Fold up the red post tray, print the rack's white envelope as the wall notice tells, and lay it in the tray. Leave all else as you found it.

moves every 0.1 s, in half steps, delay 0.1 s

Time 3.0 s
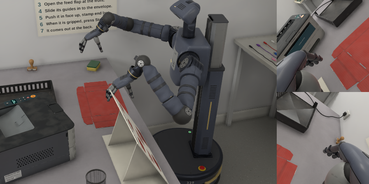C531 R434744774500600500400500491096t515488623i521606624m504606625r487607622l472604602e485728846 L482753661500600500600500509096t515512623i521394624m504394625r487393622l472396602e556758632

hold
R500496500 L500496500
R500488500e500490500 L500488500e500490500
R500478500e500478500 L500478500e502478499
R501468502e501468502 L501468502e502468499
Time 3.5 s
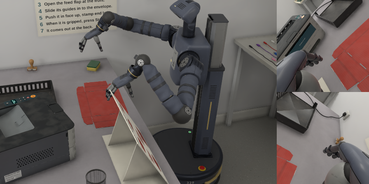C531 R434742774500600500400500491096t515488623i521606624m504606625r487607622l472604602e485727846 L482751661500600500600500509096t515512623i521394624m504394625r487393622l472396602e556757632

R501460502e500462500 L501460502e498462501
R500452500e499454498 L500450500e496456500
R500450500e499454498 L500448500e496454500
R500452500e500454500 L500452500e499454498
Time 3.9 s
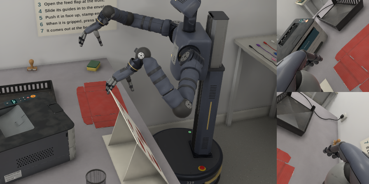C531 R434732774500600500400500491096t515488623i521606624m504606625r487607622l472604602e485718846 L482741661500600500600500509096t515512623i521394624m504394625r487393622l472396602e556749632

R500456500e500458500 L500458500e500458500
R500458500e500458500 L500460500e502460499
R500462500e500462500 L500462500e502462499
R500464500e500464500 L500464500e500464500
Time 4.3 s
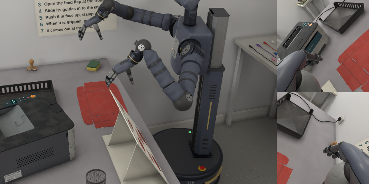C531 R434721774500600500400500491096t515488623i521606624m504606625r487607622l472604602e485706845 L482731661500600500600500509096t515512623i521394624m504394625r487393622l472396602e555737631

R500464500e500464500 L500464500e500464500
R500464500e500464500 L500464500e500464500
R503464501e500464500 L500464500e500464500
R503464501e500464500 L501464502e500464500
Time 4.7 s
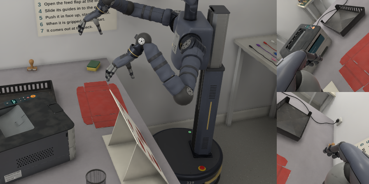C531 R434714774500600500400500491096t515488623i521606624m504606625r487607622l472604602e485700845 L482724661500600500600500509096t515512623i521394624m504394625r487393622l472396602e555731631

R500466500e500466500 L501464502e500464500
R498466501e500466500 L500466500e503466501
R500462500e500460500 L500462500e501462502
R500456500e500456500 L500456500e500456500
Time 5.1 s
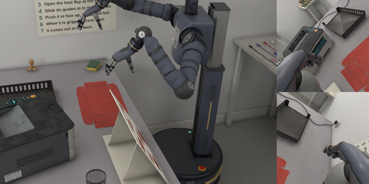C531 R434705774500600500400500491096t515488623i521606624m504606625r487607622l472604602e485690846 L482714661500600500600500509096t515512623i521394624m504394625r487393622l472396602e555721632

R501456502e500458500 L502456499e500456500
R501458502e500458500 L502458499e500458500
R500460500e500460500 L500460500e500460500
R500464500e500462500 L500464500e503462501
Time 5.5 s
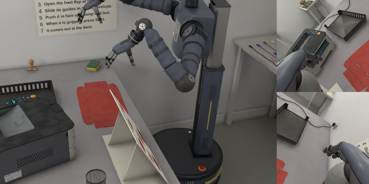C531 R434697774500600500400500491096t515488623i521606624m504606625r487607622l472604602e485683846 L482706661500600500600500509096t515512623i521394624m504394625r487393622l472396602e555713632

R500474500e499466503 L500472500e507466500
R500484500e499478503 L501484502e503478501
Le500492500
hold
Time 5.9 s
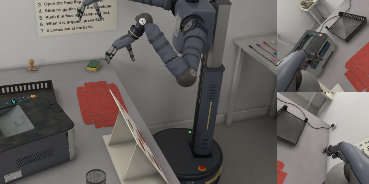C531 R434692774500600500400500491096t515488623i521606624m504606625r487607622l472604602e485676846 L482701661500600500600500509096t515512623i521394624m504394625r487393622l472396602e556706632

hold
L500498500
hold
B500500501
B500500506
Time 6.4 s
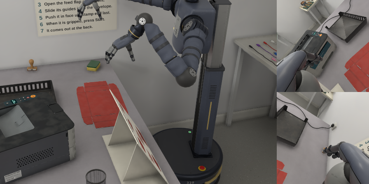C531 R434692774500600500400500491096t515488623i521606624m504606625r487607622l472604602e485676846 L482701661500600500600500509096t515512623i521394624m504394625r487393622l472396602e556706632

B500500515
B500500526
R502498496 L502500496 B500500536
B500500545
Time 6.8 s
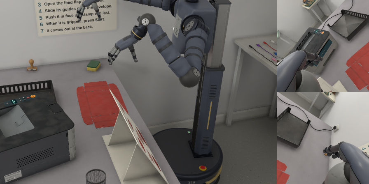C531 R433692768500600500401500487096t515488623i521606624m504606625r487607622l472604602e482676842 L486701657500600500599500513096t515512623i521394624m504394625r487393622l472396602e562706630

B500500553
R501500497 L502498499 B500500560
B500500566
L502500499 B500500571
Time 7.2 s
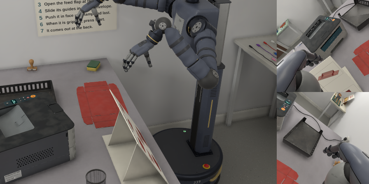C531 R436692739500600500405500469096t515488623i521606624m504606625r487607622l472604602e468676818 L508701640500600500595500531096t515512623i521394624m504394625r487393622l472396602e591706628

B500500575
R502498499 B500500578
L503498501 B500500579
B500500578
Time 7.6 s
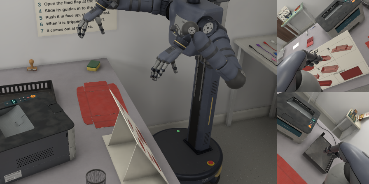C531 R445692709500600500413500450096t515488623i521606624m504606625r487607622l472604602e461676796 L536701627500600500587500550096t515512623i521394624m504394625r487393622l472396602e616706631

B500500577
B500500574
B500500570
B500500565
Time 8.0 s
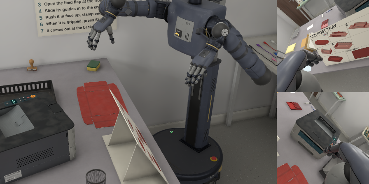C531 R465692674500600500429500429096t515488623i521606624m504606625r487607622l472604602e458676759 L574701618500600500571500571096t515512623i521394624m504394625r487393622l472396602e653706646

B500500558
L498500501 B500500550
R498500504 B500500542
L497498502 B500500533
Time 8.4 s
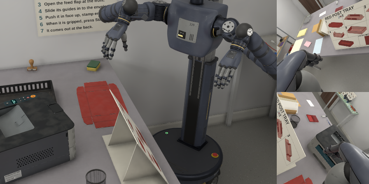C531 R482692655500600500443500418096t515488623i521606624m504606625r487607622l472604602e461676739 L600701618500600500557500582096t515512623i521394624m504394625r487393622l472396602e672706658

R497500502 L497498502 B500500523
B500500513
R497500502 L496500500 B503500505
R497500502 B513500500
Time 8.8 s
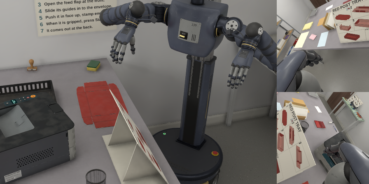C531 R489692649500600500448500415096t515488623i521606624m504606625r487607622l472604602e462676733 L608701620500600500552500585096t515512623i521394624m504394625r487393622l472396602e676706662

B529500499
B542500500
B547500500
B544500500
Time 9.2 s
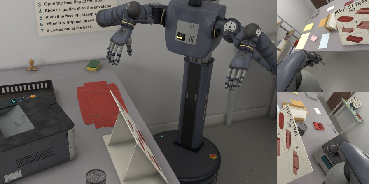C531 R482692637500600500448500415096t515488623i521606624m504606625r487607622l472604602e453676719 L601701608500600500552500585096t515512623i521394624m504394625r487393622l472396602e668706648

B535500500
B519500500
B505500497
B499500488
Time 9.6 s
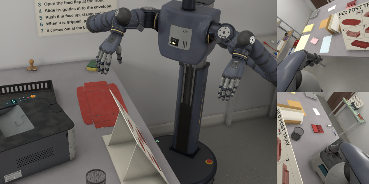C531 R474693625500600501448501415096t515488623i521606624m504606625r487607622l472604602e448676711 L594702596500600501552499585096t515512623i521394624m504394625r487393622l472396602e663706639

B499500475
R496502500 B500500462
R489506497 L490502495 B500500452
B500500443
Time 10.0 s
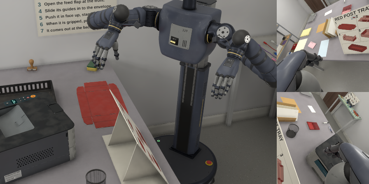C531 R465692636500600500440500420096t515488623i521606624m504606625r487607622l472604602e445676725 L582701596500600500560500580096t515512623i521394624m504394625r487393622l472396602e651706630

B500500436
B500500430
B500500426
R498500501 L497500499 B500500424
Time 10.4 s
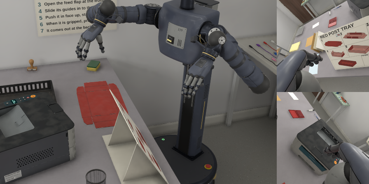C531 R445692660500600500425500433096t515488623i521606624m504606625r487607622l472604602e444676752 L551701597500600500575500567096t515512623i521394624m504394625r487393622l472396602e625706616

B500500425
B500500427
B500500431
B500500437
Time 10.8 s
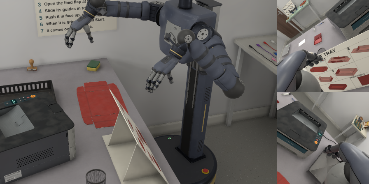C531 R429692691500600500412500452096t515488623i521606624m504606625r487607622l472604602e449676781 L518701606500600500588500548096t515512623i521394624m504394625r487393622l472396602e594706608

B500500446
R501500497 L502500499 B500500456
L503500498 B500500466
B500500477
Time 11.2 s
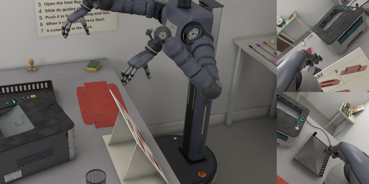C531 R423692714500600500406500466096t515488623i521606624m504606625r487607622l472604602e455676798 L497701616500600500594500534096t515512623i521394624m504394625r487393622l472396602e575706606

R502498496 B500500490
L503500498
hold
hold
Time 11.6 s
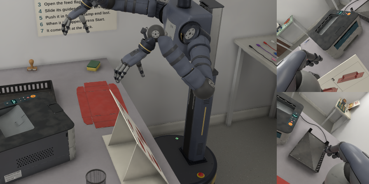C531 R422692718500600500405500469096t515488623i521606624m504606625r487607622l472604602e456676799 L494701618500600500595500531096t515512623i521394624m504394625r487393622l472396602e573706606

hold
hold
L499506491t500494501i500506501m500507500r500507500l500505503e513496499
L501512478499500503500t500489501i500512501m500512500r500512500l500509505e534490498
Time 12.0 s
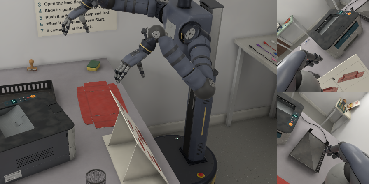C531 R422692718500600500405500469096t515488623i521606624m504606625r487607622l472604602e456676799 L494701618500600500595500531096t515512623i521395624m504394625r487393622l472396602e574706606

L500518467t500488501i500514501m500512500r500512500l501509504e541488498
L502520461499500503500t500488500i500511500m500512500r500512500l501510504e536496501
L501522460498500504500t500488500i500511500m500512500r500512500l500508503
L500524458498498504500t500488500i500511500m500512500r500512500l500514502
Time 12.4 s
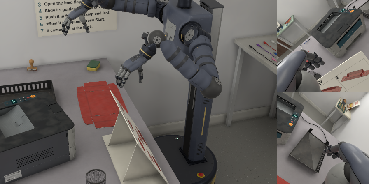C531 R422692718500600500405500469096t515488623i521606624m504606625r487607622l472604602e456676799 L494705612498600500595502531074t515498624i521410626m504408625r488408622l473407608e581705606

L500524458498498504500t500488500i500511500m500512500r500512500l500513500
L500524458498500504500t500496500i500501500m500501500r500505500l500505499
L500524458498500504500t501484498i500508499m500504499r500504500l500502500
L500524458t500497500i500503500m500503500r500502500l500501500
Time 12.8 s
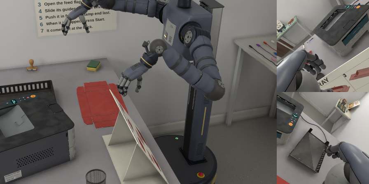C531 R422692718500600500405500469096t515488623i521606624m504606625r487607622l472604602e456676799 L494710602496600498595505531048t515485624i521422626m504422625r488422622l472422609e584709608

L498524459499500503500t500496500i500504500m500503500
L497524462499500506500t499504500i500499500m500502500
L497532469t500503500m500501500
L493540478499498498500
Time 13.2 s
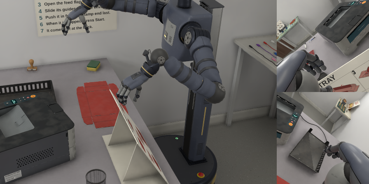C531 R422692718500600500405500469096t515488623i521606624m504606625r487607622l472604602e456676799 L493716592492600498595508532040t515480624i521425625m504424625r488424622l472423609e586715610

L491538489501500497500
L492536495501500497500
L493528497501500497500
L494520499501500497500
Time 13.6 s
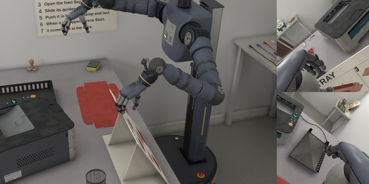C531 R422692718500600500405500469096t515488623i521606624m504606625r487607622l472604602e456676799 L492725589494600498595506532042t515482624i521425625m504425625r488424622l472423609e585717611

hold
L498502501
hold
hold
hold
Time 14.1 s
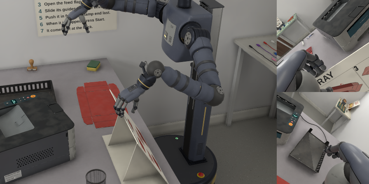C531 R422692718500600500405500469096t515488623i521606624m504606625r487607622l472604602e456676799 L491727589495600498595505532042t515482624i521425625m504425625r488424622l472423609e585718611

L500504500
L502522499
L502540499
L500538500
L501526502
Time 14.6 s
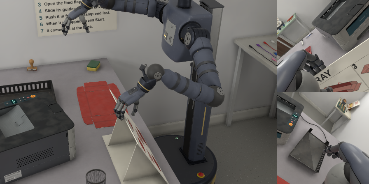C531 R422692718500600500405500469096t515488623i521606624m504606625r487607622l472604602e456676799 L491731589495600498595505532042t515482624i521425625m504425625r488424622l472423609e586720612

L501516502
hold
L500502500
hold
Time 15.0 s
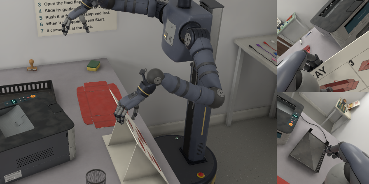C531 R422692718500600500405500469096t515488623i521606624m504606625r487607622l472604602e456676799 L491735589495600498595505532042t515482624i521425625m504425625r488424622l472423609e587722614

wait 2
Lt500496500i500505500m500505500r500505500l500505500
hold
Lt500496500i500505500m500505500r500505500l500505500
Lt500496500i500505500m500505500r500505500l500505500
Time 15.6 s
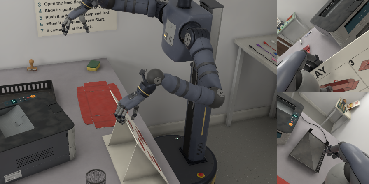C531 R422692718500600500405500469096t515488623i521606624m504606625r487607622l472604602e456676799 L491736589495600498595505532034t515478624i521429625m504429625r488428622l472427609e587722614

Li500505500m500505500r500505500l500505500
Lt500497500i500505500m500505500r500505500l500505500
Lt500496500i500505500m500505500r500505500l500505500
Li500505500m500505500r500505500l500499500
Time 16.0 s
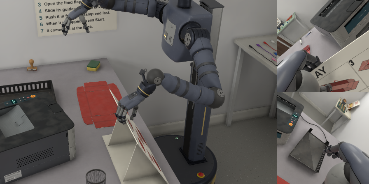C531 R422692718500600500405500469096t515488623i521606624m504606625r487607622l472604602e456676799 L491735589495600498595505532024t516475624i521435625m504435625r488435622l472433609e587722614

Lt499496500i500505500m500505500r500505500
Lt499496500i500505500m500505500r500505500
Lt500496500i500505500m500505500r500505500
Lt500496500i500499500m500505500r500505500
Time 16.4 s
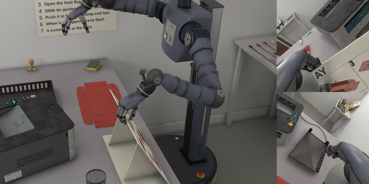C531 R422692718500600500405500469096t515488623i521606624m504606625r487607622l472604602e456676799 L491735589495600498595505532015t515470624i521440626m504441625r488440622l472431609e587722614

Lt500496500i500498500m500505500r500505500
Lt500496500m500505500r500506500
Lt500496500r500501499
Lt500494499i500504499m500502499r500502499
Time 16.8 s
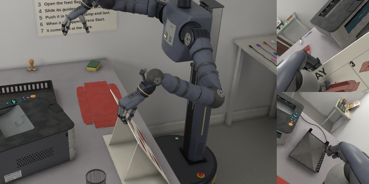C531 R422692718500600500405500469096t515488623i521606624m504606625r487607622l472604602e456676799 L491736589495600498595505532007t515466625i521440626m504447626r487446623l472431609e587722614

Lt502480492i499512496m500505497r501504498l500501500
Lt504468484i499518493m501509495r501505498l501502500
Lt505465481i499516493m501511494r501507497
Lt505466482i499515494m501512494l500502500
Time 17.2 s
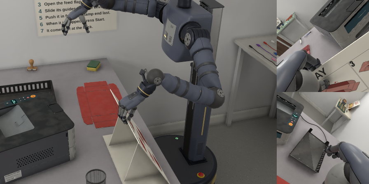C531 R422692718500600500405500469096t515488623i521606624m504606625r487607622l472604602e456676799 L492736589496600499595504532000t515462623i521446624m505448625r488446622l472432609e587722614

Ll500502500
hold
Lm498511493l500502500
hold
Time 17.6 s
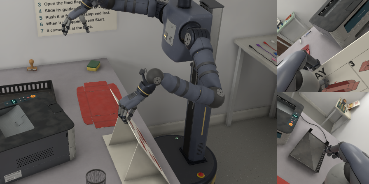C531 R422692718500600500405500469096t515488623i521606624m504606625r487607622l472604602e456676799 L492735589497600499595504532000t515462623i519447624m507449625r487447622l472434609e587722613

hold
Li501513494l501502500
hold
L497500499
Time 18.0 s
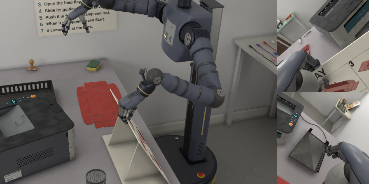C531 R422692718500600500405500469096t515488623i521606624m504606625r487607622l472604602e456676799 L492735589496600499595504532000t514462623i520447624m501449625r487447622l472436609e587722613

Li499512495l500502500
hold
hold
L515492505
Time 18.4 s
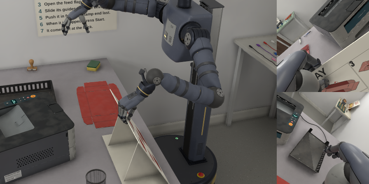C531 R422692718500600500405500469096t515488623i521606624m504606625r487607622l472604602e456676799 L491735589496600499595504532000t515462623i521447623m502449625r487447622l473438609e586722613

L531482511
L542478514m504512493r501507497l500502499
L546478516
L551480518
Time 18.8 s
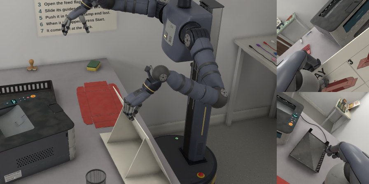C531 R422692718500600500405500469096t515488623i521606624m504606625r487607622l472604602e456676799 L500731592495600499595505532000t515460623i521447624m501449625r487449621l473440608e592723615

L557480519t504467482i499516493m504514492r501504498
L554480518
L548478517
L528474511t500466481m502512493r500501500
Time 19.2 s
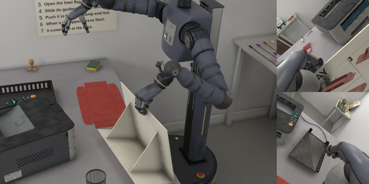C531 R422692718500600500405500469096t515488623i521606624m504606625r487607622l472604602e456676799 L511727596495600498595506532000t519461623i528449624m503451624r488450620l473440608e598728620

L509468504
L500456500
L498452501
L499466503t500465481i492515493m500512493r501503499
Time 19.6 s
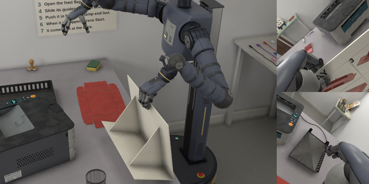C531 R422692718500600500405500469096t515488623i521606624m504606625r487607622l472604602e456676799 L512720596495600498595505532000t519461623i528449624m505450625r488450621l473440608e597725618

L501486502
hold
Lt500468482i501517492m501513492r500502499
L501498497t499470483i503519491m501511493
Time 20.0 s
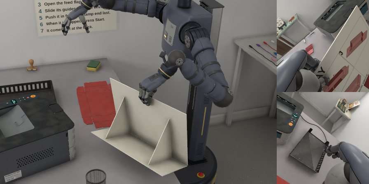C531 R422692718500600500405500469096t515488623i521606624m504606625r487607622l472604602e456676799 L512718596495600498595505532000t521457622i520444626m504454623r489453620l473440608e597722616

L508498486498504501500t495471483i500522489m501507496
L516498469498510501500
L526498451500514500500t493471483m502510494
L533498437500516500500t493472484m503511493
